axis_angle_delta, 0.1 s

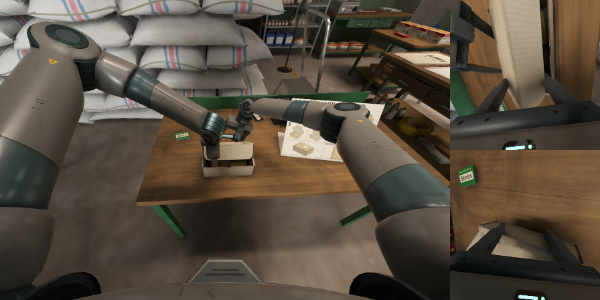R 720 -11 55, -2 41 -91, 5 -91 -41, 100. L 603 49 125, 39 2 -92, -92 -5 -40, 89. Base. Head 0 49. Camera 135 0 675, 66 0 -76, 0 -100 0

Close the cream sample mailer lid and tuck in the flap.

right position: -0.3 0.1 -0.1; rotation: 0.20 0.67 0.72 0.4; gripper: 10.0
left position: 0.0 0.0 -0.4; rotation: -0.30 0.95 0.00 1.6; gripper: 7.9
base: 0.0 0.0 0.0
head: -0.2 -0.1
